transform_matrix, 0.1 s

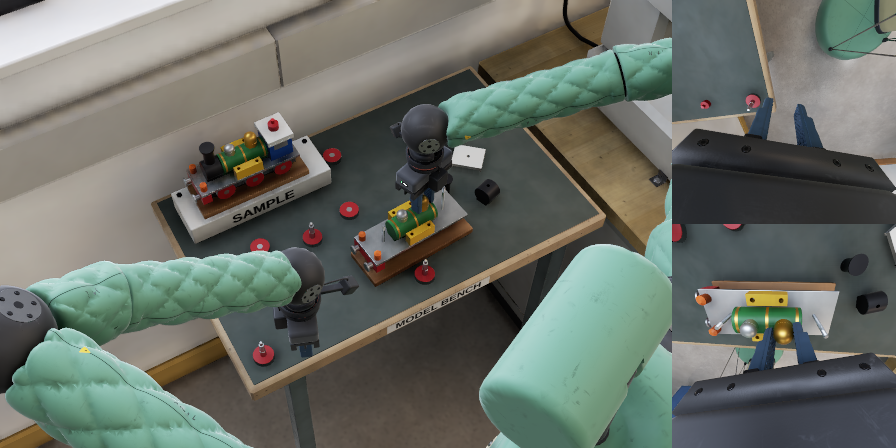R 644 -371 134, -2 0 -100, 7 -100 0, 26. L 555 11 172, 1 0 -100, -82 58 -1, 31. Base. Camera -73 438 1552, 45 -37 -81, -67 -74 -4
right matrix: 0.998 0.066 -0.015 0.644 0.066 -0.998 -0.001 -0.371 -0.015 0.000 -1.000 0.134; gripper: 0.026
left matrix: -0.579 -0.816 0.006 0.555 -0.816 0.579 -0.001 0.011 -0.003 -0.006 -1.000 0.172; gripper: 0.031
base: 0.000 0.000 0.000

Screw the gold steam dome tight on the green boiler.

right matrix: 0.910 -0.414 -0.008 0.647 -0.414 -0.910 -0.003 -0.369 -0.006 0.006 -1.000 0.133; gripper: 0.016
left matrix: -0.579 -0.816 0.006 0.555 -0.816 0.579 -0.001 0.011 -0.002 -0.006 -1.000 0.172
